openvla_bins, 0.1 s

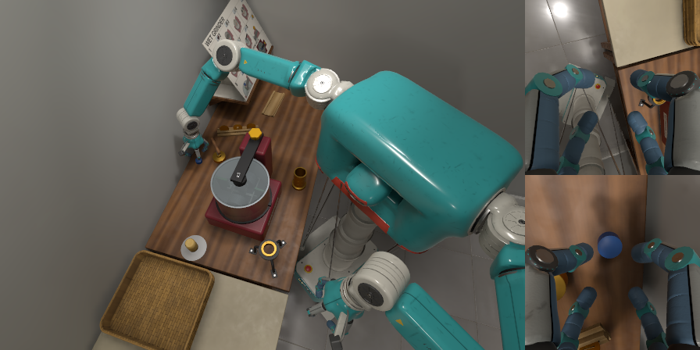R -290 -101 1231, -6 50 86, -41 -80 44, 49, tips 0 -31 123, 31 0 123, 0 31 123, -31 0 123. L 138 293 616, -24 58 77, -93 10 -36, 46, tips 0 30 123, 30 0 123, 0 -30 123, -30 0 123. Base. Camera 1885, -5 -52 -85

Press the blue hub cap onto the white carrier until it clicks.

127 132 135 127 134 125 99 128 128 128 128 128 128 128 128 128 128 128 128 128 128 128 128 128 128 93 128 128 128 128 128 128 128 128 128 128 128 128 128 128 128
